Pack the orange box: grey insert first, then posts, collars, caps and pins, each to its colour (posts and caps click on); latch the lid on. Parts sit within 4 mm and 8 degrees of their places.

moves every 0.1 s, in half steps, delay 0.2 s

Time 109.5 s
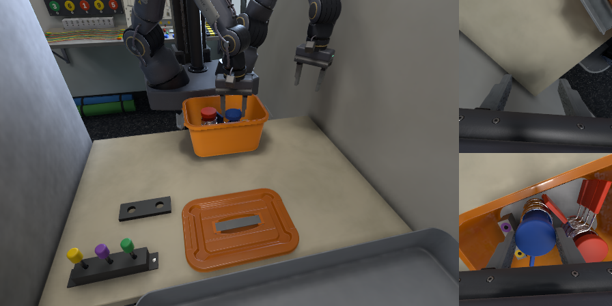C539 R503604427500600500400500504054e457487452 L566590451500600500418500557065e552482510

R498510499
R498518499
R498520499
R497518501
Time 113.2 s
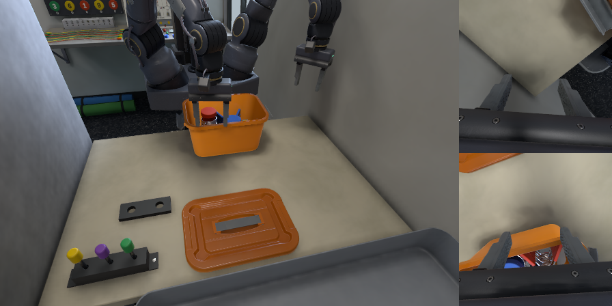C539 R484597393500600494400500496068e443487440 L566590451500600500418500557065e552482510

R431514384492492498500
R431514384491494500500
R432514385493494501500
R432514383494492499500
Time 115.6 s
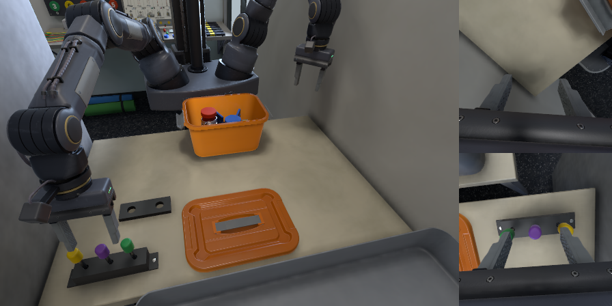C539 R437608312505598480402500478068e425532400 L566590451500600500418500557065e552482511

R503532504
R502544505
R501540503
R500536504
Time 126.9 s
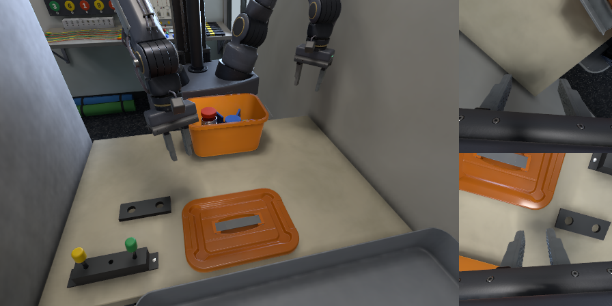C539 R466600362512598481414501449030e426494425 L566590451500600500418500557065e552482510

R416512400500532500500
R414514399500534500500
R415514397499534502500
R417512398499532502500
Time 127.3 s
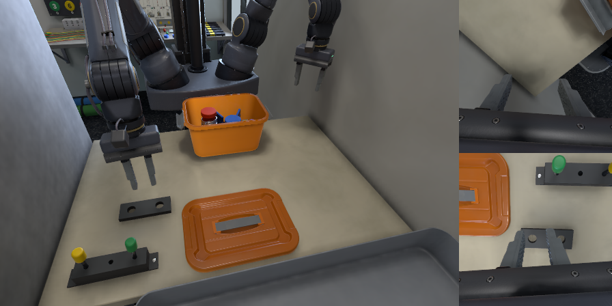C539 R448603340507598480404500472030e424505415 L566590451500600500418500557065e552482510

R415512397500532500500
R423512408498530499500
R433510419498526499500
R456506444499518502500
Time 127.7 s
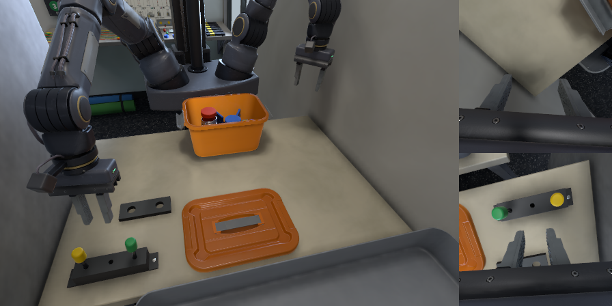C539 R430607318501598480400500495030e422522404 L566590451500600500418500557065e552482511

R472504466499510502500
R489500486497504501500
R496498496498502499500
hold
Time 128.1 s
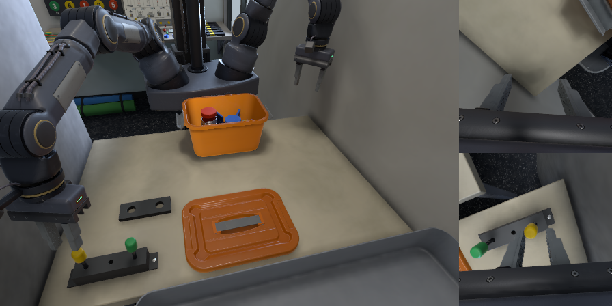C539 R424608310499598480400500504030e421535399 L566590451500600500418500557065e552482511

hold
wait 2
R501496503
R503498504
hold
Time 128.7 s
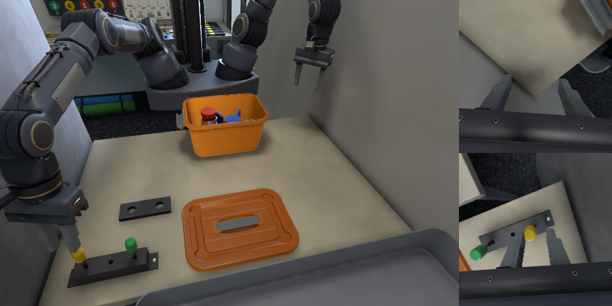C539 R424608309499598479400500504030e421535399 L566590451500600500418500557065e552482511

hold
hold
R503496504500500500508
R509494505
R512496504
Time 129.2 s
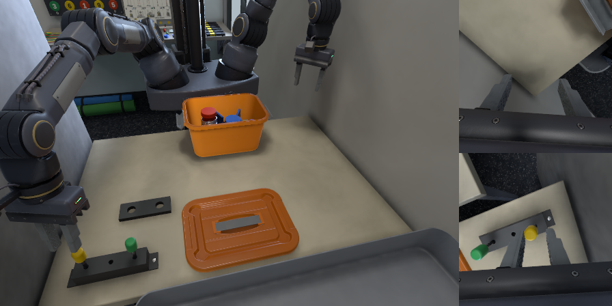C539 R424608310499598479400500504030e421535399 L566590451500600500418500557065e552482511

R510500503
hold
hold
hold
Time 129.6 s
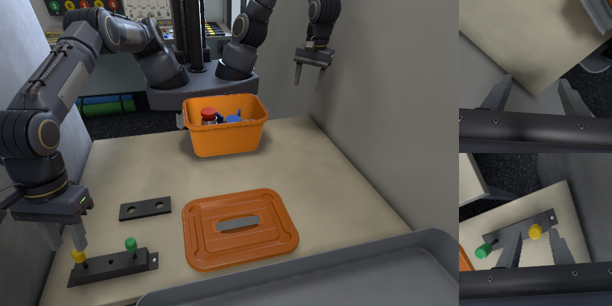C539 R426608310499598479400500504038e422535399 L566590451500600500418500557065e552482511

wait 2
R501514503
R501530503
R501544503
R499540502
R498532504
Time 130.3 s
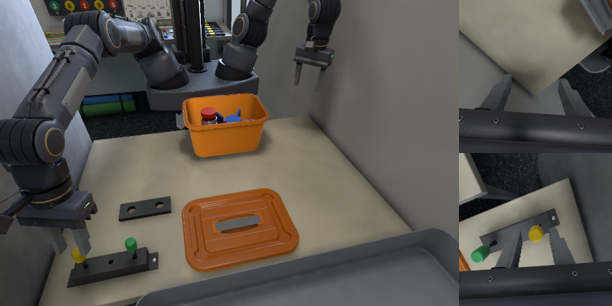C539 R426613310499598479400500504038e422537398 L566590451500600500418500557065e552482511

R499516502
R499506502
hold
hold
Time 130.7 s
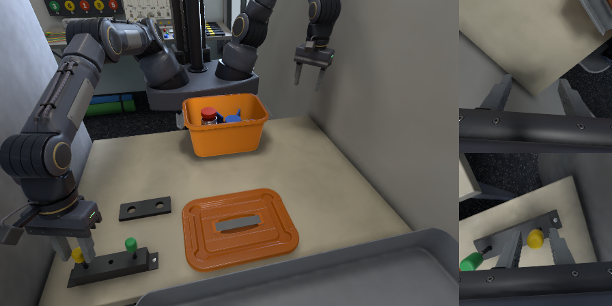C539 R426618310499598479400500504038e422540397 L566590451500600500418500557065e552482511

hold
R501498503500500500462
hold
hold
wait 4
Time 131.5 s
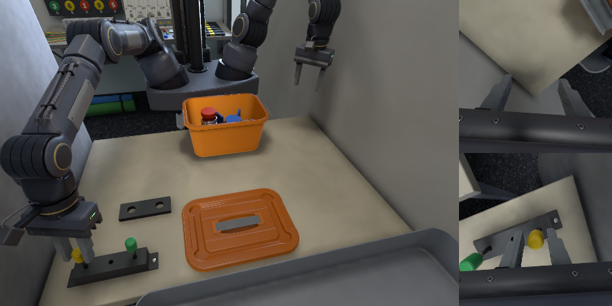C539 R426618310499598479400500504022e422540397 L566590451500600500418500557065e552482511

hold
R503490504
R503476504
R504456502
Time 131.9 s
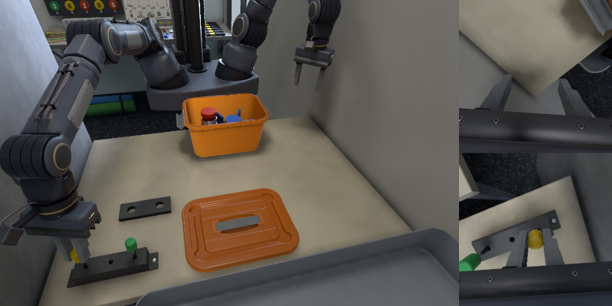C539 R426618310498598480400499504019e422540398 L566590451500600500418500557065e552482511

R504442502
R512436515498496499500
R527438540498488499500
R543446571500478500500
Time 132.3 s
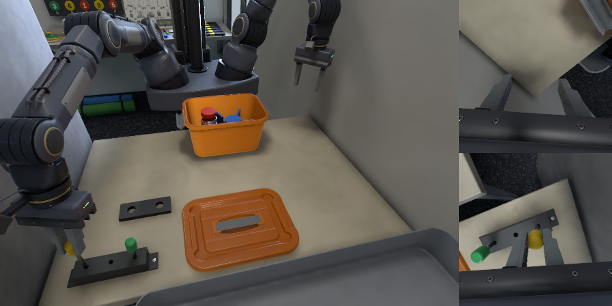C539 R427608311499598479400500503019e423533399 L566590451500600500418500557065e552482511

R558456594500470500500
R569464607500466500500
R571468612503464499500
R569468611503464499500
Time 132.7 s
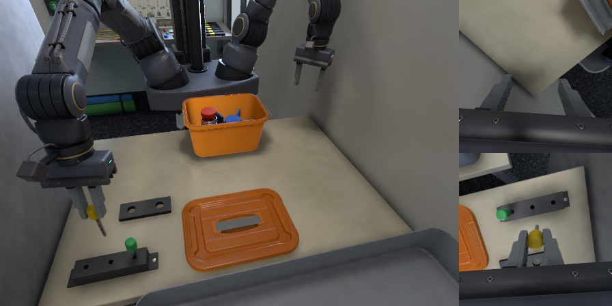C539 R439598328503598478401500483019e423509412 L566590451500600500418500557065e552482511

R571468612502464501500
R569468611502464501500
R573466613502464501500
R571466612501464498500
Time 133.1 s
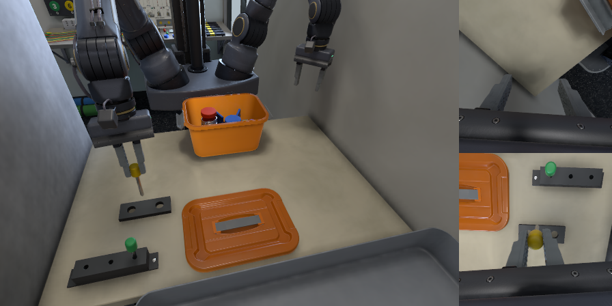C539 R454591351509598480409499458019e422495425 L566590451500600500418500557065e552482510

R568468608502466501500
R569466611502464501500
R568466608500464500500
R568468608501464498500
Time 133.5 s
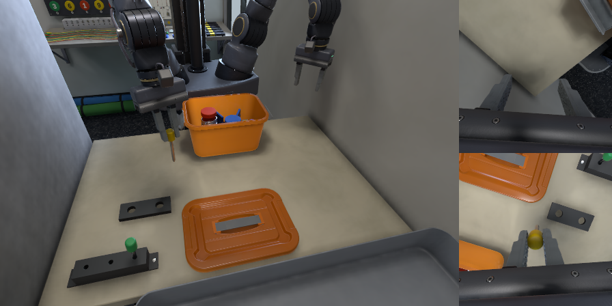C539 R469584375513598484424499435019e420486438 L566590451500600500418500557065e552482510

R568470608503466499500
R569474611502466501500
R571482612500464500500
R570492614500462500500
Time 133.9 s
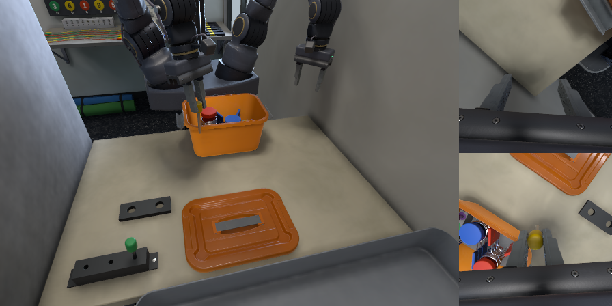C539 R484578398517598488443500418019e420482446 L566590451500600500418500557065e552482510

R572500615501462498500
R569510611501464498500
R568520610501466498500
R567538608502466501500
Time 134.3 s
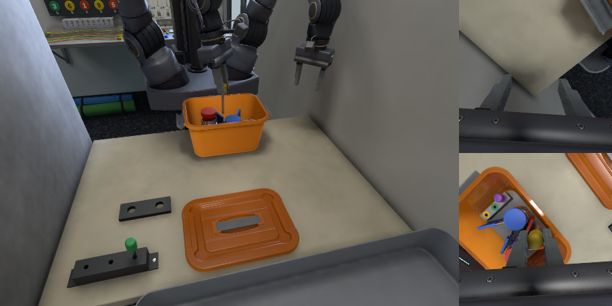C539 R499578422520598492467499406019e424480449 L566590451500600500418500557065e552482510

R562556599502468501500
R550572583500474500500
R536580561499480497500
R521572538501488498500
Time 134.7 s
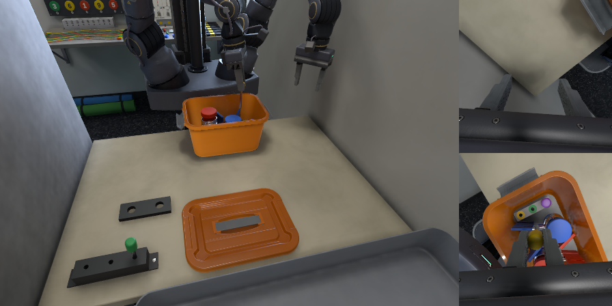C539 R512590442520598497490500401019e440483448 L567590451500600500418500557065e552482510

R510550521501494498500
R504528511
R500510504500498500500
R497500501
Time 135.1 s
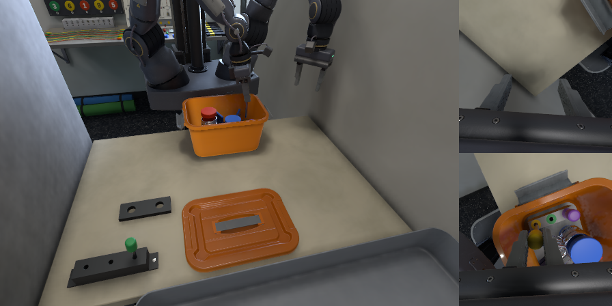C539 R516601448521598499496500400019e451486447 L567590451500600500418500557065e552482510

hold
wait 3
R496500500
hold
hold
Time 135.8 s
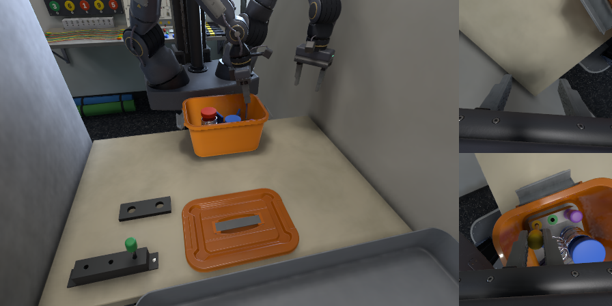C539 R516602448521598499496500400019e451486447 L566590451500600500418500557065e552482510

hold
R497504501503500499500
R499512502504500500500
R500518500504500500500
R499520502
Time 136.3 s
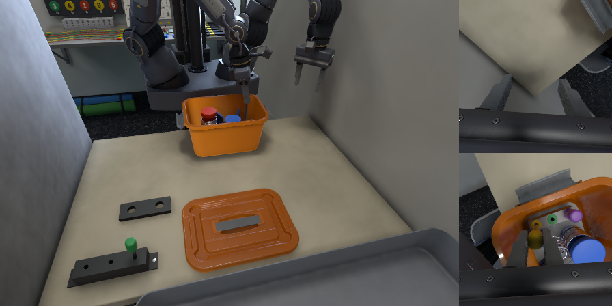C539 R516603448521598500496501400019e451487446 L566590451500600500418500557065e552482510

R497530501
R497540501
R497540501
R497536501
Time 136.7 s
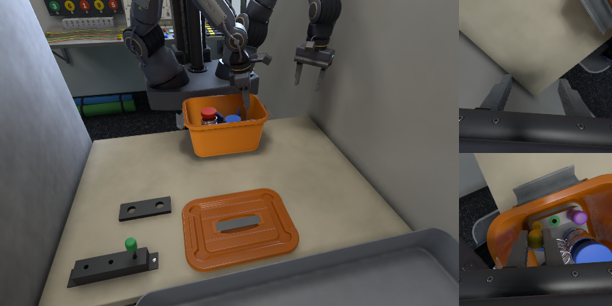C539 R516609448521598502496503400019e456490444 L566590451500600500418500557065e552482510

R497526501
R497516501
hold
hold
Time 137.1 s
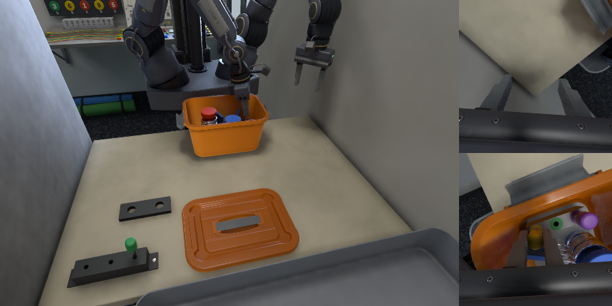C539 R516615448521598502496503400019e461493444 L567590451500600500418500557065e552482510

hold
R499498502500500500510
hold
hold
hold
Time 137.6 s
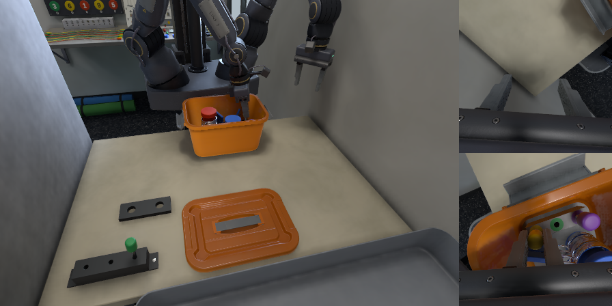C539 R516616448521598502496503400019e461493444 L566590451500600500418500557065e552482510

hold
hold
R497492501
R497482501
R494460495500502500500
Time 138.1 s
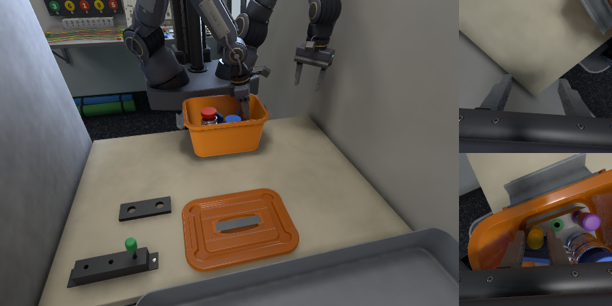C539 R516616448521598502496503400029e461493444 L567590451500600500418500557065e552482510

R489434486500504500500
R478424460498510499500
R461432422498518499500
R446450394500524500500
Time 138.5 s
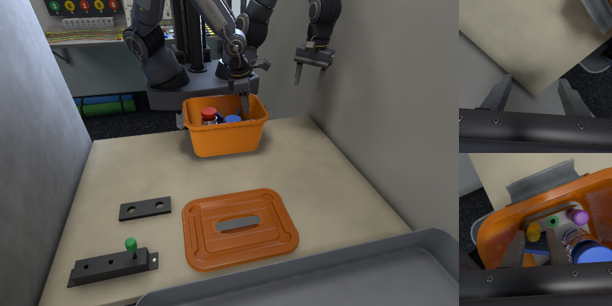C539 R515606445521598501494503400029e449488444 L567590451500600500418500557065e552482510

R440466383500526500500
R440480380500528500500
R440492380499528502500
R438500379497528501500
